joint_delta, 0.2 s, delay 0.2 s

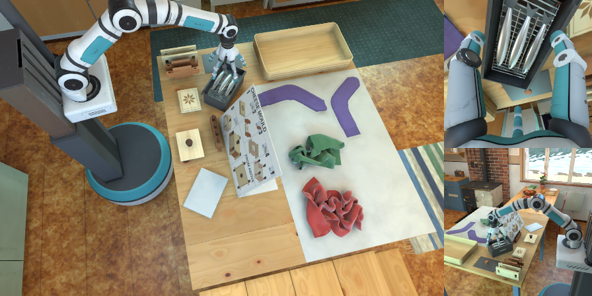R joints 1 46 72 1 62 -101, 718 -12 154, 0 1 -100, -16 99 1, 158, tips 0 -90 146, 85 -28 147, 53 73 147, -53 72 147, -85 -28 147. Torso joints 678. Base. Camera 397 -846 1252, 14 36 -92, 95 -32 2

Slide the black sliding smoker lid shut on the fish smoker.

R464449590517399571478t500514500i485505499m491488499r509488499l514505499 B500500500
